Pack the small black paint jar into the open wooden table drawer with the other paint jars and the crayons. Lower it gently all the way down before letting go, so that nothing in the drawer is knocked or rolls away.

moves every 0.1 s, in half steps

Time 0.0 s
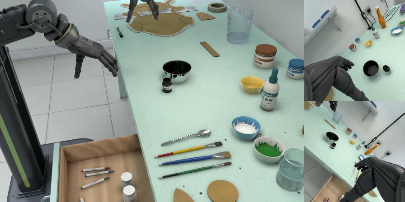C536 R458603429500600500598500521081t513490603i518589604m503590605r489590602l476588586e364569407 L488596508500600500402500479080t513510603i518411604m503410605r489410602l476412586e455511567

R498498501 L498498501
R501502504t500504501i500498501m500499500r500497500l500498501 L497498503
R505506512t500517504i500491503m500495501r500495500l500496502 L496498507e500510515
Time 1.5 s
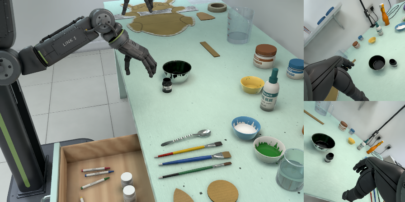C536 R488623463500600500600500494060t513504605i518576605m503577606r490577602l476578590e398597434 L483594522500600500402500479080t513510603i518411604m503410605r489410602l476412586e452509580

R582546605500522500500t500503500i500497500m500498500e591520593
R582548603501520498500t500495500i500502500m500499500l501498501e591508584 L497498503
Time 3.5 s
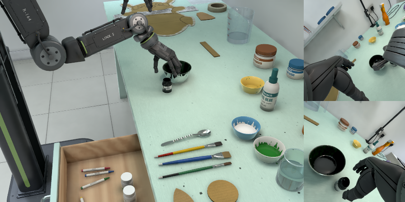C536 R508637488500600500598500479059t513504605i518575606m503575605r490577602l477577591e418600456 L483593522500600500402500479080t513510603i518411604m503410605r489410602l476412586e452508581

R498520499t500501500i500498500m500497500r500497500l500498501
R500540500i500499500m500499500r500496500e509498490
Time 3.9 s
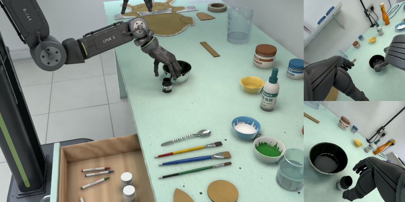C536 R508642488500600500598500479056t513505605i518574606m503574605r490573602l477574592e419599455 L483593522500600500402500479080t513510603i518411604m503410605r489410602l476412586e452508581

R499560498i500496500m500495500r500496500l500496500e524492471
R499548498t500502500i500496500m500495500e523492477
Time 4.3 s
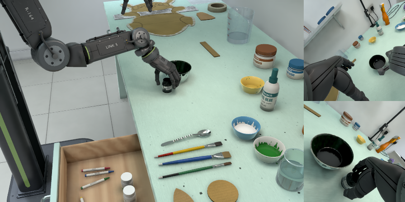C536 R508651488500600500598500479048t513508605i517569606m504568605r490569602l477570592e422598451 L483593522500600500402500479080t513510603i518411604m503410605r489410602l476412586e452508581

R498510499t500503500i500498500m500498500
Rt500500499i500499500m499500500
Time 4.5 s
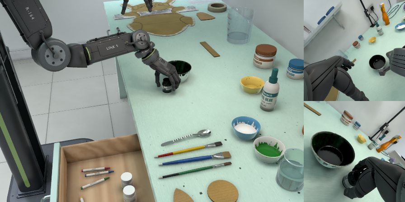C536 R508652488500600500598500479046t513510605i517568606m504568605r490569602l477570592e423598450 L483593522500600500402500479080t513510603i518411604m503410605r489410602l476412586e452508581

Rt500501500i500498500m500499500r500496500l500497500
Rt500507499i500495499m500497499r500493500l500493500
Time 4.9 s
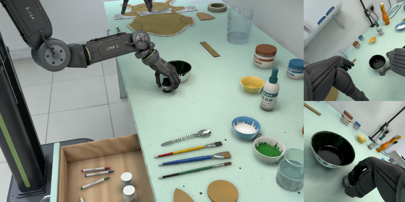C536 R508652488500600500598500479037t513515604i517564605m503565605r490564602l477565592e423598450 L483593522500600500402500479080t513510603i518411604m503410605r489410602l476412586e452508581

Rt500504500i500496500m500496500r500495500l500496500
Ri500495500m500495500r500495500
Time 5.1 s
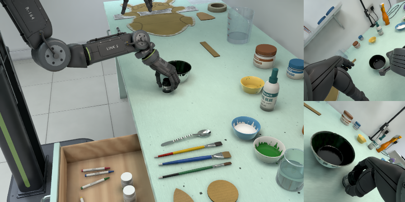C536 R508652488500600500598500479034t513516605i517562605m503562605r490561602l477563592e423598450 L483593522500600500402500479080t513510603i518411604m503410605r489410602l476412586e452508581

Rt500499500i500499500m500495500r500495500l500496500
Rm500495500r500495500l500496500
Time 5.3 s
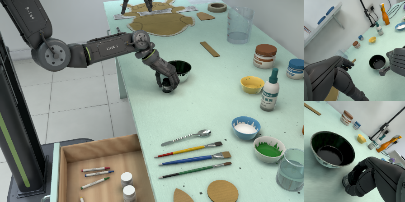C536 R508652488500600500598500479032t513516605i517561606m503560605r490558602l477561592e423598450 L483593522500600500402500479080t513510603i518411604m503410605r489410602l476412586e452508581

Rt500503500i500498500m501500500l500495500
Rt500510498i500495499m500500499
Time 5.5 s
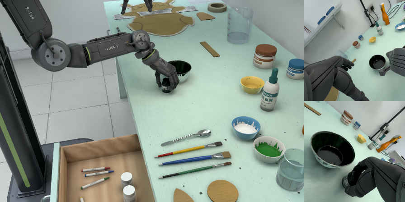C536 R508652488500600500598500479032t513515605i517561605m503558605r490555602l477558592e423598450 L483593522500600500402500479080t513510603i518411604m503410605r489410602l476412586e452508581

Rt500512498i500495499
Ri500494499m500498499
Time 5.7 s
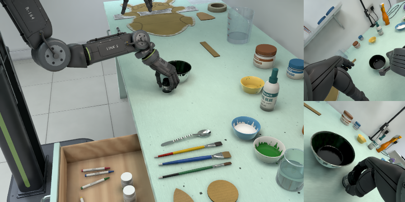C536 R508652488500600500598500479030t512517604i518561605m503560605r490554602l477556592e423598450 L483593522500600500402500479080t513510603i518411604m503410605r489410602l476412586e452508581

Rt501510498
Ri500492498m500496499
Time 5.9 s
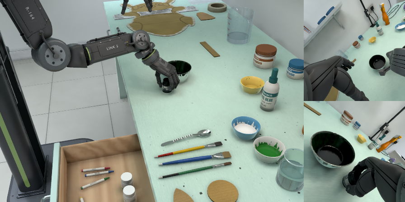C536 R508652488500600500598500479030t512518604i518561606m503560605r490554602l477556592e423598450 L483593522500600500402500479080t513510603i518411604m503410605r489410602l476412586e452508581

Rl500499500
hold
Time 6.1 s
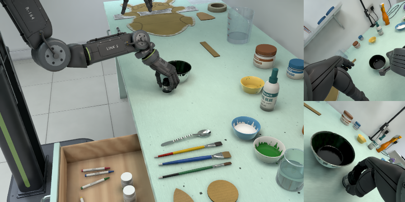C536 R508652488500600500598500479030t513518604i518560605m503559605r490554602l477556592e423598450 L483593522500600500402500479080t513510603i518411604m503410605r489410602l476412586e452508581

hold
R496488499
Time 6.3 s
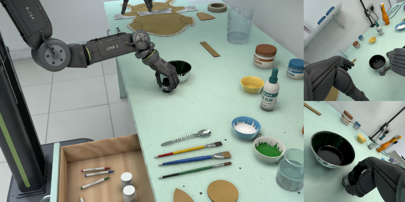C536 R508652488500600500598500479030t513517604i518560605m503559605r490554602l477555592e423598450 L483593522500600500402500479080t513510603i518411604m503410605r489410602l476412586e452508581

R495476497
R490456485
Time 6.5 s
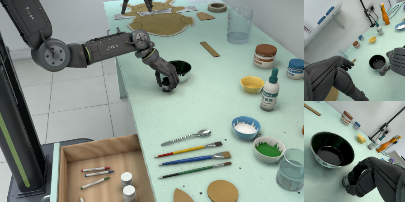C536 R508651487500600500598500479030t513517604i518560605m503559605r490554602l477555592e422598450 L483593522500600500402500479080t513510603i518411604m503410605r489410602l476412586e452508581

R481440470
R465432445500502500500
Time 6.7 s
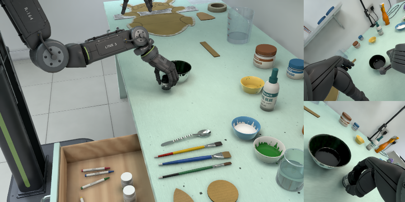C536 R507647486500600500598500479030t513517604i518560605m503559605r490554602l477555592e421598448 L483593522500600500402500479080t513510603i518411604m503410605r489410602l476412586e452508581

R450432423500504500500t502512498
R439444401500506500500t502514497i499492498
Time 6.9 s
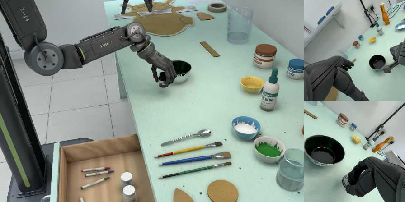C536 R504642481501600500598499478030t513517604i518560605m503559605r490554602l477555592e418598443 L483593522500600500402500479080t513510603i518411604m503410605r489410602l476412586e452508581

R432458389500508500500t502515497i499491498m500496499
R430474382499510502500t501515497e430478405
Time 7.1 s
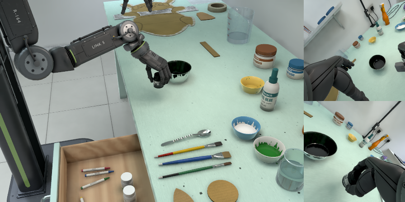C536 R501639475501600500597499477029t513518604i518560605m503559605r490554602l477555592e412597436 L483593522500600500402500479080t513510603i518411604m503410605r489410602l476412586e452508581

R428488380499510502500
R428500380498510501500i500490498
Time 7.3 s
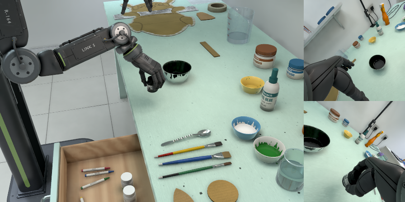C536 R494637463500600501597500474029t513518604i517561605m503559605r490554602l477555592e407596428 L483593522500600500402500479080t513510603i518411604m503410605r489410602l476412586e452508581

R428512382498512499500
R427526384498512499500
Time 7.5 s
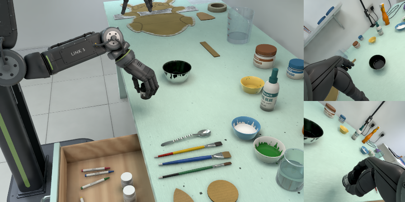C536 R488638454500600500596500471029t513518604i518561605m503559605r490554602l477555592e400593422 L483593522500600500402500479080t513510603i518411604m503410605r489410602l476412586e452508581

R429538384500512500500
R432552389500510500500
